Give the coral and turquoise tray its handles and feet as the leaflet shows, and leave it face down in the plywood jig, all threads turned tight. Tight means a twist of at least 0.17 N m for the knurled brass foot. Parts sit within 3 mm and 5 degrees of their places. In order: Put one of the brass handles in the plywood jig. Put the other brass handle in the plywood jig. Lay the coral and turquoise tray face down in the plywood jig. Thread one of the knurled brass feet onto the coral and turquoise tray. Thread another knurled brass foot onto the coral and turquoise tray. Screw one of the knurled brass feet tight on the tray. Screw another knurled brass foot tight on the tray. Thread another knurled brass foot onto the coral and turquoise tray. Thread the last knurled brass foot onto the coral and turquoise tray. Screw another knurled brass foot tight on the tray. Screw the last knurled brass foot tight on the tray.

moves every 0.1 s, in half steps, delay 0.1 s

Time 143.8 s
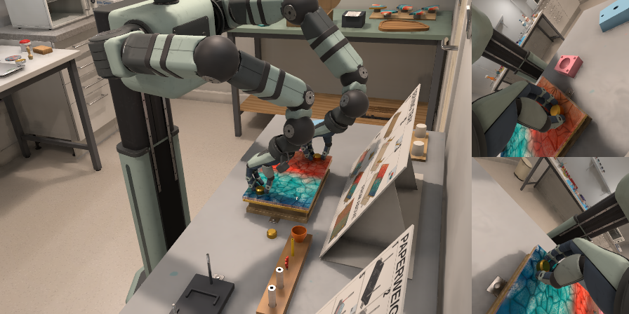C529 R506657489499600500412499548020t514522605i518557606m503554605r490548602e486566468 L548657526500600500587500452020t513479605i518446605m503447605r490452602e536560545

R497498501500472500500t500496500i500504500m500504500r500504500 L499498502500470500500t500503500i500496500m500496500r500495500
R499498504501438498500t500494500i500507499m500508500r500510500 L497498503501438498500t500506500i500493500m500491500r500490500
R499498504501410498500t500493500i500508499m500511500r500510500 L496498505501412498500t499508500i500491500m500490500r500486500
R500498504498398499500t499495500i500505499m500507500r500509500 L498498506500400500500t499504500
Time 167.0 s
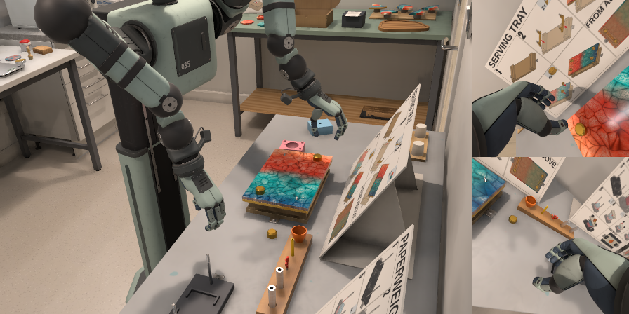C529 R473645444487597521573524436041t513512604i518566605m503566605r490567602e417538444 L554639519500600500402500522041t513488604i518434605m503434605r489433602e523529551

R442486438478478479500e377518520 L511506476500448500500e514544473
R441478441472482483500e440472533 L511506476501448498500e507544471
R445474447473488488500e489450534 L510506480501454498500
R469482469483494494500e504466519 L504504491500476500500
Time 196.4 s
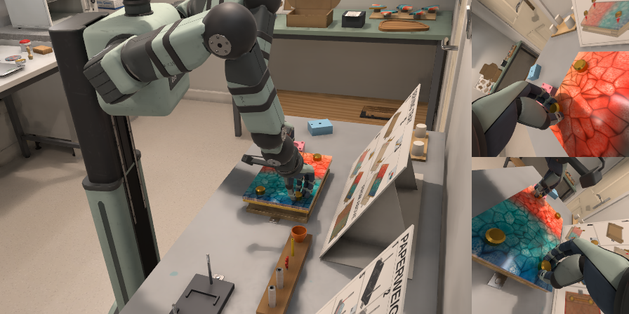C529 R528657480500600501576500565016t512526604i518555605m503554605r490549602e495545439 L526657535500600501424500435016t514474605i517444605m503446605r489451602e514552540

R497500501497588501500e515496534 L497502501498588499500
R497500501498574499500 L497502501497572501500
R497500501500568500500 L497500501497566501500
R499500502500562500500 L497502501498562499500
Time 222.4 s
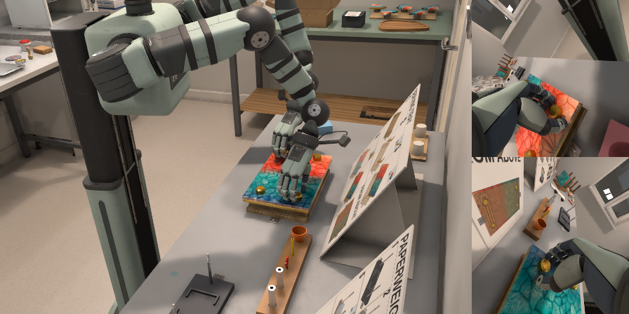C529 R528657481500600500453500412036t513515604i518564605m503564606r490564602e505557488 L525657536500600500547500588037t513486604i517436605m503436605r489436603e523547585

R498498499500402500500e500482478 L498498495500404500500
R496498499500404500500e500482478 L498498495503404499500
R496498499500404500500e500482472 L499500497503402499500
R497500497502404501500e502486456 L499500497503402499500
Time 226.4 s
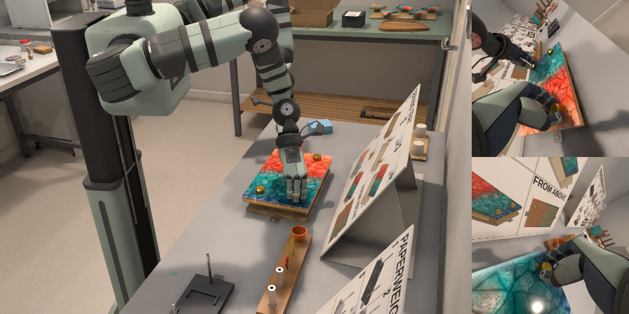C529 R529657481500600499492499400015t512527604i518553606m502556606r490548602e506558483 L525658536500600500507500600015t515474604i518445605m503447605r489452602e522547587

R493498502502504501500t504518493m501488495 Lt498483494
hold
hold
R493500502500524500500e501510509 L496498500500526500500
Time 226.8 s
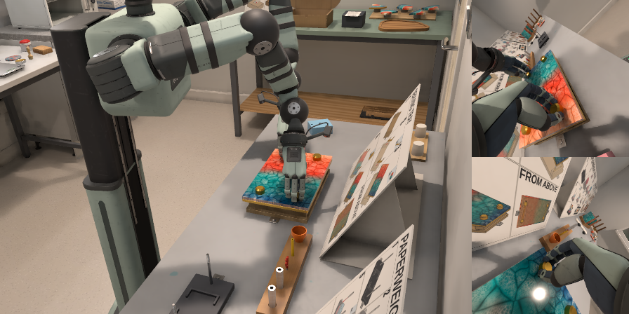C529 R529657481500600500487500401015t512527604i518553606m503556606r490548602e506558483 L525657536500600500512500599015t515474604i518445605m503447605r489452602e522547587

R491500501500556500500e501514515 L496498499500558500500
R491500501502552501500e502518511 L498498499500552500500
L497498501500524500500
L496498500t496482493
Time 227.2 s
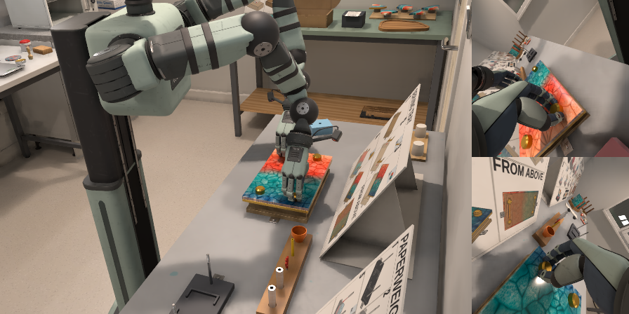C529 R529657480500600499458500409015t511526604i519553606m503556606r490548602e506560484 L526658535499600500541500591015t515474604i518445605m503447605r489452602e523547582

Rt506519493m501489496
R494500504500502500500 L496498500500502500500
R495500502502526501500e502514507 L496498500500526500500
R495498502502556501500e502518507 L496498500500558500500
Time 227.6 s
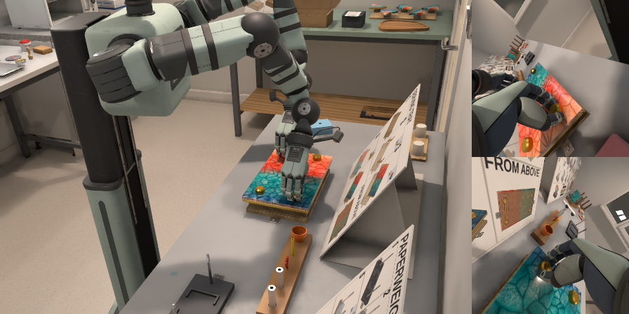C529 R529657480501600499455500411016t512526604i519554606m503555606r490548602e507561484 L525658535500600500544500590015t515474604i518446605m503447605r489452602e523547580

R495498502502550501500 L496498500500552500500
R495500502502524501500 L496498500500524500500
Rt508519493i498487495 Lt495482493
hold
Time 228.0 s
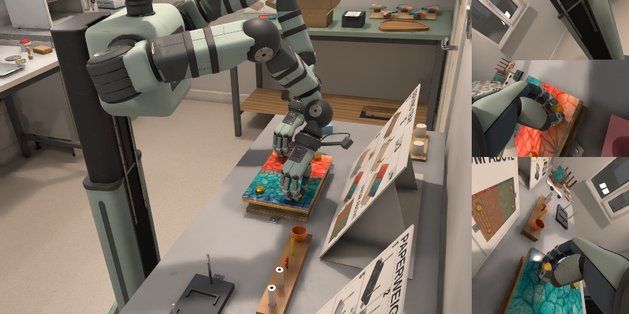C529 R529657480500600499431500427015t514527604i518552606m503556606r490548602e507563484 L526658535499600500568500573015t516475604i518446605m503448605r489452602e523548575

Rt503516494i499489496m500490496 L496498500500502500500
Rt500507498i499495499m500495499 L497498501500526500500
R494500504t499500500i500501500m500501500 L497498501498558499500t493482493
Rt499499500r500501500 L496498500498552499500
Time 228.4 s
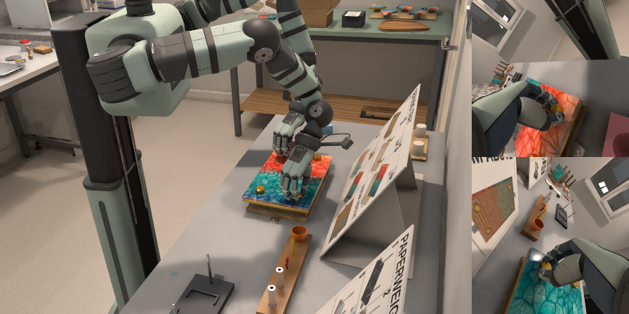C529 R529657480500600499431500427015t515527604i519553606m503556606r490548602e507563484 L526658535499600500577500563015t516474604i518446605m503448605r489452602e523549569

Rt499499500i500501500 L496498500500524500500
Rt499499500m500501500r500502500
Rt499498500i500501500m500502500r500503500
Rt499494500i499505499m500505499r500507500
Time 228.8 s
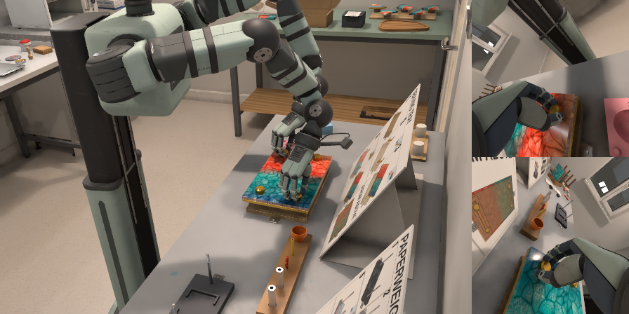C529 R528657480500600499431500427020t515524604i519557606m503558606r490549602e507563484 L525658536499600500587501549014t515474604i518448605m503447605r489452602e523549566

Rt499490500i499508499m500507499r500513500 L499498497501510498500
Rt499492500i499509498r500512500 L498498499499542497500
Rt499495500i499505500m500502500r500509500 L498498499498560499500
Ri499501500r500504500 L499498497500540500500t492483493i499508497m502510496
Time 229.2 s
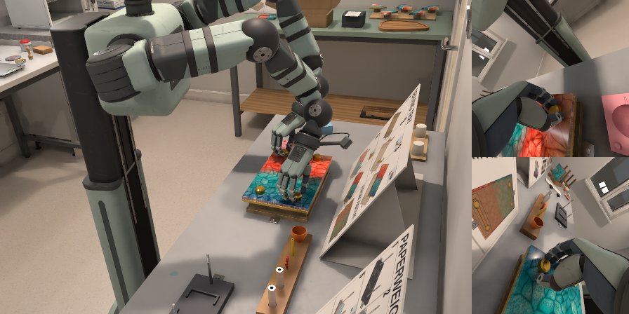C529 R528657481500600500432500427036t513516604i518565605m503564605r490562602e507563484 L525658536500600500595500531014t515474604i518449604m503446606r489452602e521550559

Ri500498501 L500498494500514500500
Ri500498500 L498498493500504500500
hold
Li500504499
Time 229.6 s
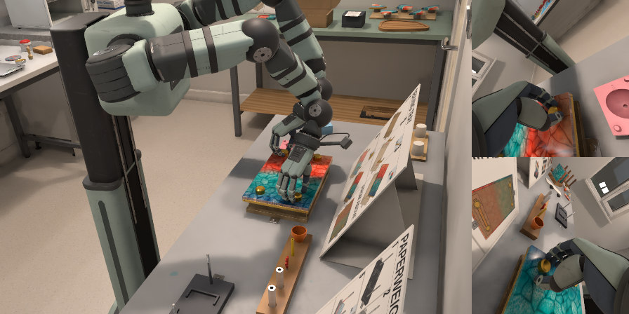C529 R528657481500600500432500427036t513515604i518564605m503564605r490564602e507563484 L525658537499600500598501519012t515473603i518451604m504446606r489452602e521550557

hold
R496500494
R495500492
hold
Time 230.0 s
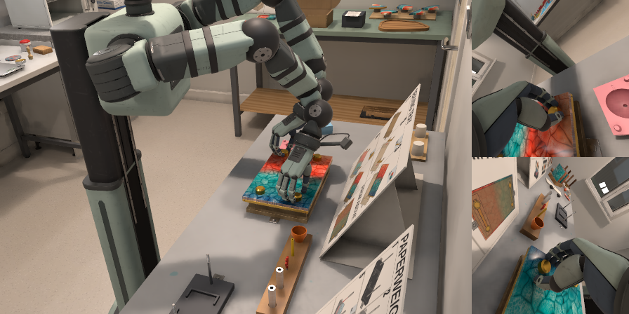C529 R528658480500600500432500427036t513515604i518563605m503564605r490564602e507563484 L525658537499600500598501519012t515473603i518450604m504446606r489452602e521550557

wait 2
R498498495t500503500i500497500m500496500r500497500 L499498491t495492497i500502499m500505498
R498498493t500505500i500495500m500495500r500495500 L500498489t501500500i500501500m500501500
R498498493500502500500m500495500 Lt500501500i500499500m500499500r500499500
Rt500504500i500495500m500495500r500495500
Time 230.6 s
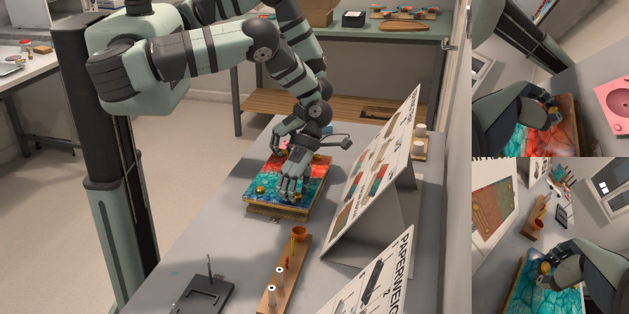C529 R528657479500600500432500427030t513518604i518560605m503560605r490561602e507563483 L525658536499600500598501519014t517475604i518449604m504445606r489452602e521550557

R496500499500502500500t500504500i500495500m500495500r500495500 L500498494t497500500i500499500m500499500r500498500
R498500499500502500500t500504500m500494500r500495500 Lt497501500i500499500m500498500r500498500
R498500499500502500500t500504500i500495500m500494500r500495500 Lt496505500i500495500m500495500r500494500
R497500497500502500500t500504500i500495500m500499500r500495500 Lt495510500i499489500m500492499r500489500
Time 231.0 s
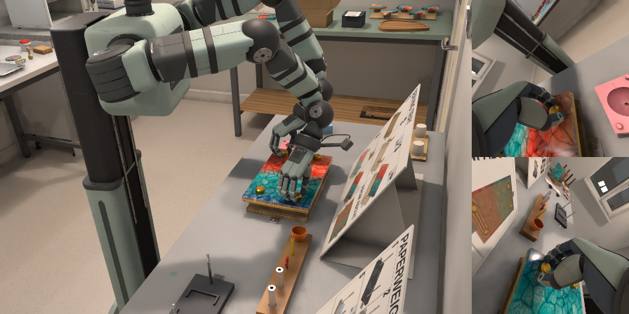C529 R529657479500600500430500428020t513522604i518555605m503555606r490555602e507563483 L525658536499600500598501519018t517476604i519447605m504444606r489450602e521550557

R497498497500502500500t500499500i500495500r500495500 Lt495511500i499488500
R496498499500506500500t500502500i500499500m500497499r500495500 Lt497506501i499492501m499496500r500490500
R498500499500516500500t501510497i500497498m500495498r500496500 Lt499502500i500498500
R497500501501528498500t501517495i499494498m500493498e501506498 Lt501499500i500501500
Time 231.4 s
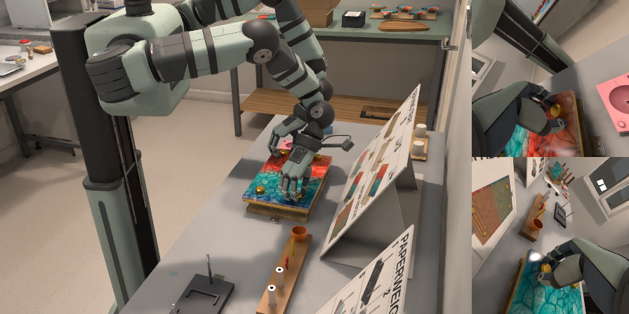C529 R528657479499600500428499431019t513522605i518552606m503554606r490549602e507564483 L526658535500600500598500519038t512486604i518435605m504436605r489438602e521550556

R498498499501546498500i499493498 Li500501500
R497498501500556500500t502516495i499493498m501492497r500499500e505516487
R496498500500538500500t504517495i500491497m501490496
Rt504518494i500490496m501489495
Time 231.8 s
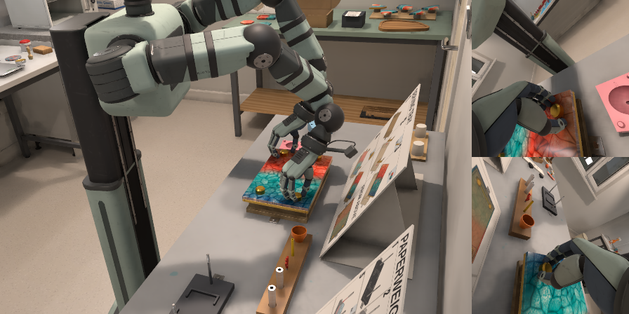C529 R529657479500600500409500459015t512525604i517551605m503555606r490547602e508566480 L526657535500600500598500519036t513485604i518436605m503436606r489436602e521550557

R497498503500502500500t503518493m501488495
Ri499492497
hold
R497498503500506500500
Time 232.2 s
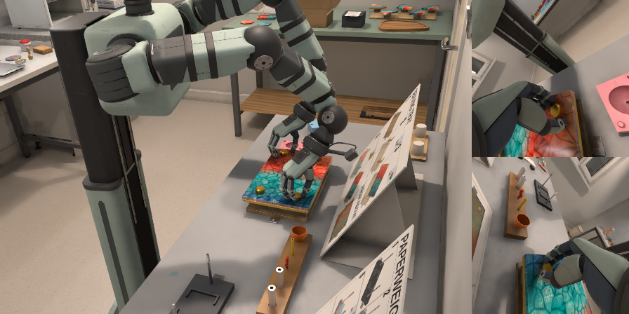C529 R529657479500600500408500461014t513526604i518549604m504555606r490547602e508566480 L526658535500600500598500519036t513485604i518436605m503436606r489436602e521550557

R496498505500542500500e503508482
R496498505501574498500
R496498505500556500500
Rt501515495m500486494
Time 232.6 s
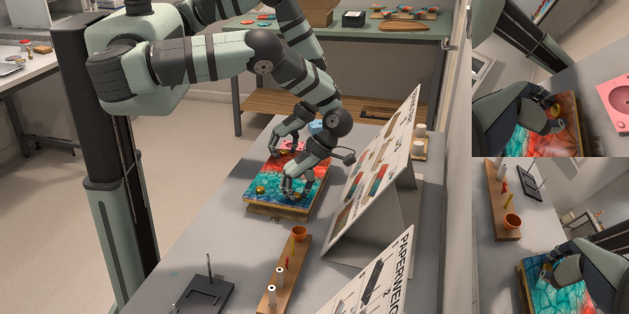C529 R528657478500600499400500494010t515529603i518548604m504556606r490547602e508568473 L526657535500600500598500519036t513485604i518436605m503436606r489436602e521550557

Ri499495498r500498499
R498498510501500498500
hold
hold
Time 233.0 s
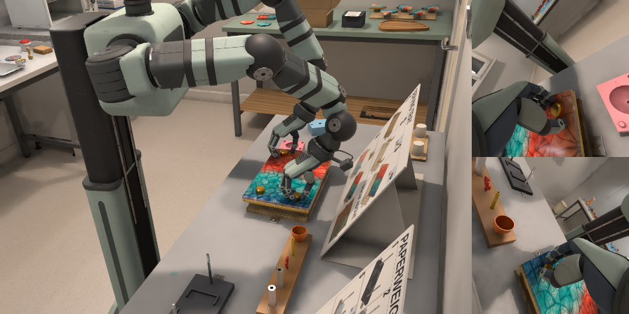C529 R528657478500600499400500498010t515529603i518547604m504555606r489547602e508568472 L525657535500600500598500519036t513485604i518436605m503436606r489436602e521550557

R498498512t500510497i500497499m500489496
R497498514502498501500t500503499i500499500m500496499r500499500
R497498514502496501500t499500500i500501500m500501500r500501500
R497498514501494498500t499500500
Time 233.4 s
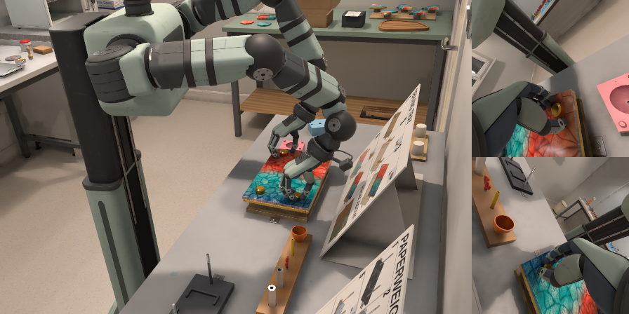C529 R528657478499600499400499497011t515528603i518548604m504556606r489547602e508568473 L526657535500600500598500519036t513485604i518436605m503436606r489436602e521550557

R498498512501488498500t499499500i500501500m500501500r500502500
R496500511502478501500r500502500
R494500511502450501500t499497500i499502500m500502500r500504500
R494500511502422501500t498492500i499508500m500506499r500508500
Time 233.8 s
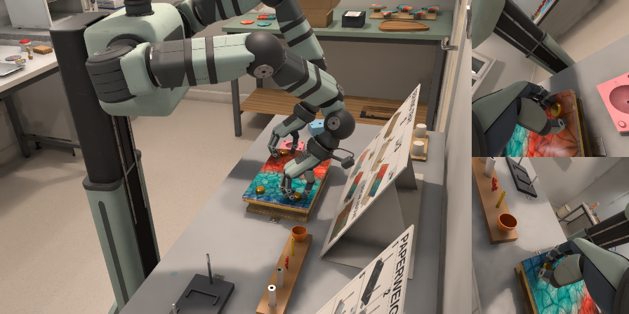C529 R529658479500600500401500484015t516526603i519550605m504557606r489549602e508566477 L526657535500600500598500519036t513485604i518436605m503436606r489436602e521550557

R493498506500410500500t497487501i499514500m499510499r500513500
R495498502500410500500t496487500i499514499m499508499r500512500
R496498499500410500500t498494501i499509500m499502500
R496498500500418500500t499499500i500501500e494482517
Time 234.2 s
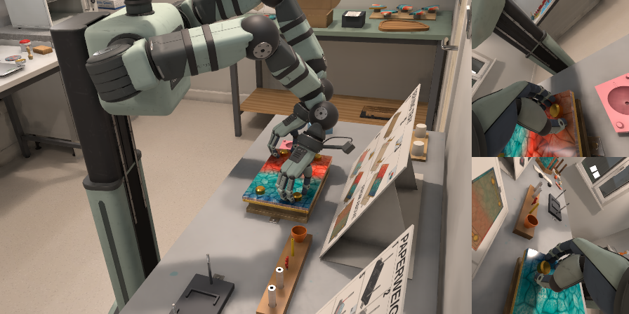C529 R528658480500600500432500427039t513514604i517565604m504566605r489562602e506559487 L526657536500600500598500519036t513485604i518436605m503436606r489436602e521550557

R496498500500448500500t500502500i500498501m500498500
hold
Rt500501500
hold
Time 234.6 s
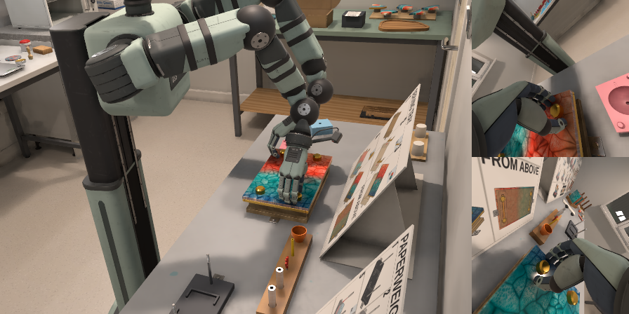C529 R528657480500600500458500409037t513515604i517564605m503564605r489564602e505557487 L526657535500600500598500519036t513485604i518436605m503436606r489436602e521550557

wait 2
R497498501
L499498497
R497498501
hold
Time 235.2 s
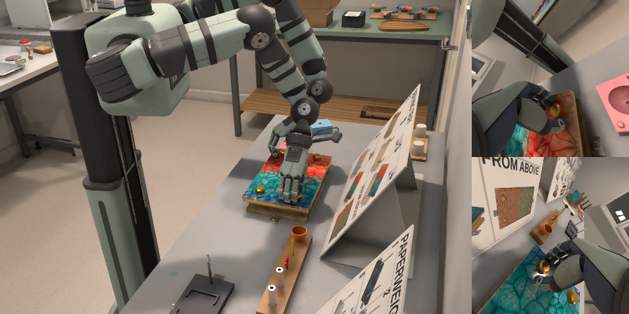C529 R528657480500600500458500409036t513515604i517564605m503564605r489564602e505557488 L526657535500600500598500519036t513485604i518436605m503436606r489436602e521550557

hold
R500500500t500501500i500498500m500498500r500498500
R501500498t500504500i500495500m500495500r500495500
R499498497500502500500m500495500
R498498499t500504500i500495500m500495500r500495500
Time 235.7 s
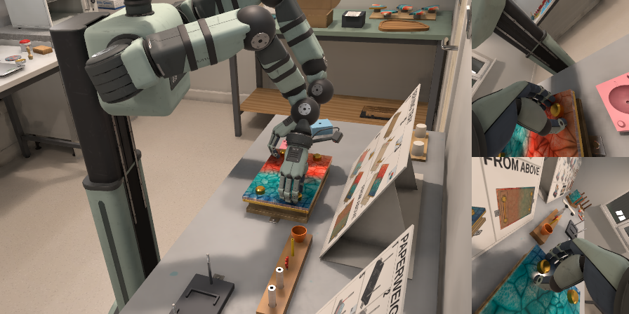C529 R528657480500600500458500409032t513517604i517561605m503561605r489561602e505557488 L526657535500600500598500519036t513485604i518436605m503436606r489436602e521550557

R498498499501502498500t500504500i500495500m500495500r500495500
R498500499500502500500i500495500m500495500r500495500
R498498499500502500500t500504500i500495500m500495500r500495500
R496498500500502500500t500504500i500499500m500495500r500495500
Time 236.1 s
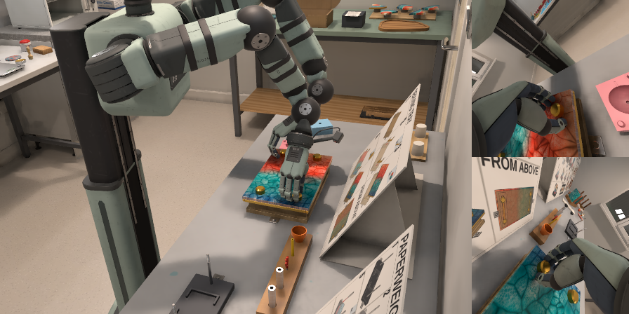C529 R528657480500600500456500410022t513521604i517556606m503555605r489555602e505558488 L526657535500600500598500519036t513485604i518436605m503436606r489436602e521550557

R498498499500504500500t500504500m500497500r500495500
R498500499500506500500t500502500m500500499r500495500
R498500499500514500500t500506498i500493498m500497498
R496500499500526500500t501513496i500489497m500495498
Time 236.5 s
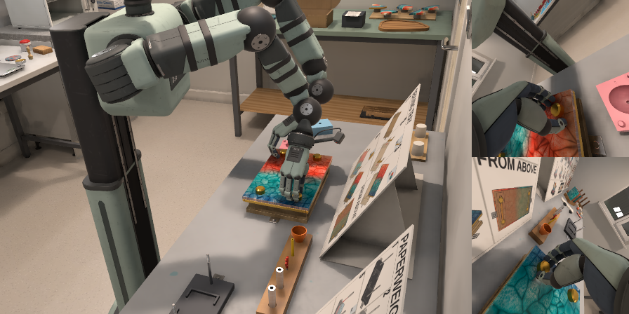C529 R528657480500600500453500412020t513523605i517556606m503554605r489549602e506558487 L526657535500600500598500519036t513485604i518436605m503436606r489436602e521550557

R497500497500534500500t501514496i500489497m500494498
R497498497500536500500t502514496
R497498497500524500500t504515496
Rt506517495i499490497m501494498
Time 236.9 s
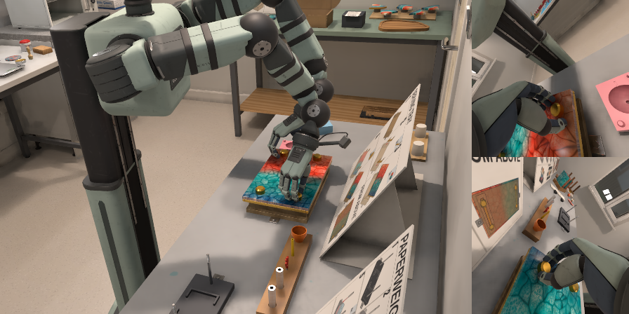C529 R528657480500600500433500426017t510524604i518553605m503554605r489548602e507561485 L526657535500600500598500519036t513485604i518436605m503436606r489436602e521550557

Rt507519494i499489497m501493498
Rt507520493i499489496
R496500499501506498500
R496500500501534498500t508521493m500493497
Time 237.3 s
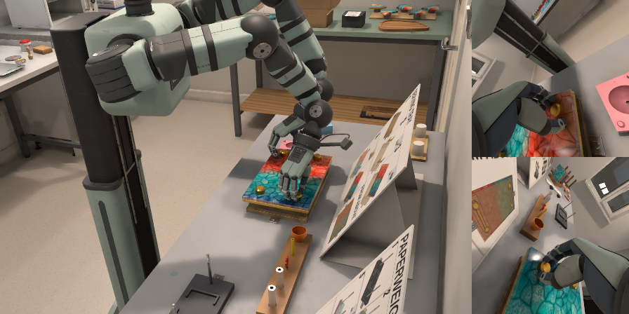C529 R528657480500600500431500428016t510524604i519553605m504553606r489548602e507562484 L526657535500600500598500519036t513485604i518436605m503436606r489436602e521550557

R497500501500560500500
R497500501500546500500e503518493
R497500501500518500500
hold
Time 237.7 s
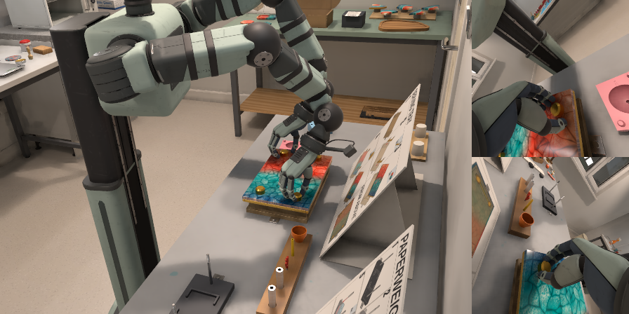C529 R528658480500600500413500451016t510525604i519553605m504554605r489548602e507564482 L526657535500600500598500519036t513485604i518436605m503436606r489436602e521550557

Rt509519493i498488496m500492497
R496498500500506500500
R496498500500536500500
R497500503500560500500e507518471
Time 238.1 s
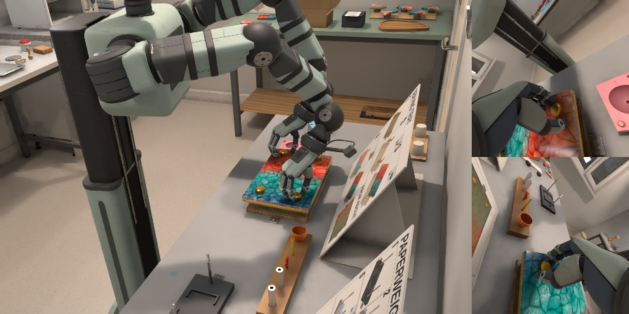C529 R528657480500600499408500461016t513525604i518553605m503554606r489548602e508566480 L526657535500600500598500519036t513485604i518436605m503436606r489436602e521550557

R497500503500546500500
Rt502517494i499490497m500490496
Rt497511496m500488495
Rt494509497m500492497
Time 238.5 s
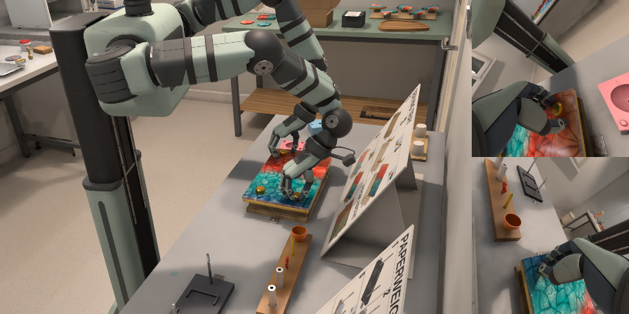C529 R528658479500600499402500481004t521535601i518548604m503554605r489548602e508567477 L526657534500600500598500519036t513485604i518436605m503436606r489436602e521550556

Rt494508497i499493497
hold
L498500506
L499500508
hold
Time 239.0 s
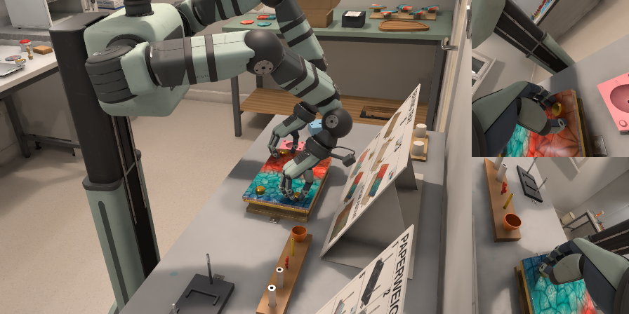C529 R528658478500600499402500481004t521535601i517548604m502554605r489548602e508567477 L526657535500600500598500519036t513485604i518436605m503436606r489436602e521550557

R498498512
hold
hold
R498490512t495507497m501493497 L499492504
R498482512503500499500t494501500i500497499m501495498r500502500 L499482504
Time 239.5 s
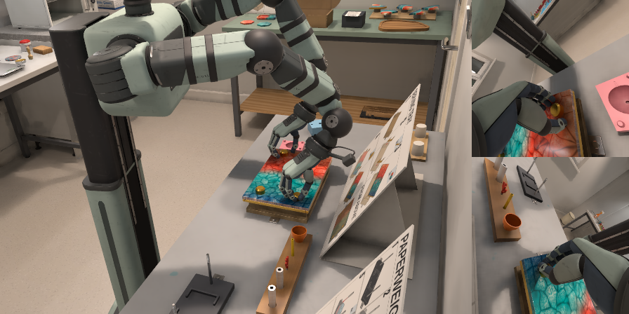C529 R528657478500600499402500481003t521535601i517548604m503554605r489548602e508566477 L526657535500600500598500519036t513485604i518436605m503436606r489436602e521550557

R498472512t493494503i500502501m501498500r500504500 L499474504
R498466512t493490504i500505502m501499500r500505500 L497472503
R495478507t494491503 L497480503
Ri500503500m500501500
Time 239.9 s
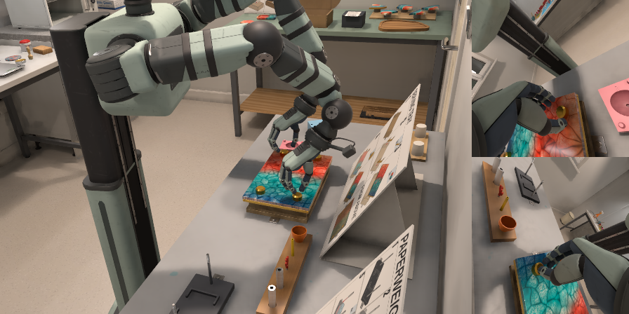C529 R528652480500600500402500481012t514528604i517552606m504552605r489552602e508562476 L526652536500600500598500519036t513485604i518436605m503436606r489436602e520546558

hold
hold
hold
R496498500
